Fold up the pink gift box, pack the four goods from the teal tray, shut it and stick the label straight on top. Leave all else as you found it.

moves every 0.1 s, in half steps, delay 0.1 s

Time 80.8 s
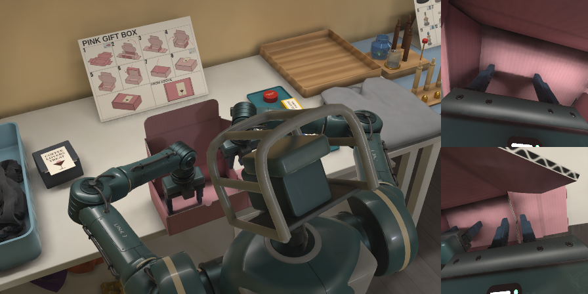C539 R504734525488596526591500541024e584688501 L466755505494599513592500540079e424682440

hold
R498506506
R498508506
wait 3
R510494503498502509476
R524482506498502519500
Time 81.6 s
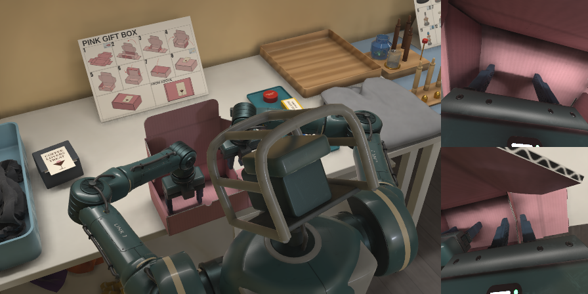C539 R504735525488596526591501541024e586689501 L466755505494599513592500540079e424682440

R538470507498502526500
R542466507497502533500
R543464516496502535500
R539464528493502535500
R528466552490500535500
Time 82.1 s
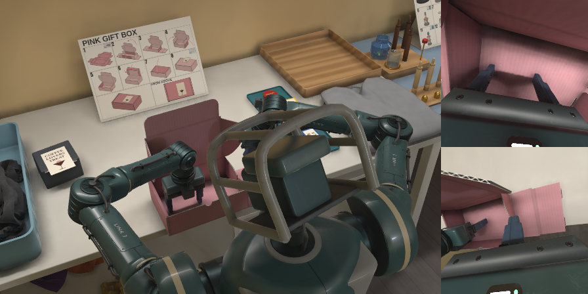C539 R514725527463590524588526539000e608691495 L466755505494599513592500540079e424682440

R515470575486500535500
R505474585486500532500
R495478579489500527500
R470488555492500517500
R448498528497502508500
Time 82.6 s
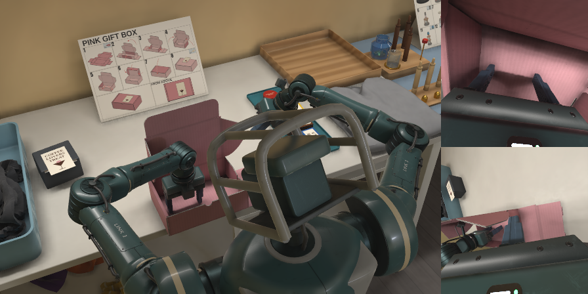C539 R517717545439577516577554535000e608695495 L466755505494599513592500540079e424682440

R442504493
R453504469
R470504447
R483506437e516490495
R478506437e510492497 Le505510506
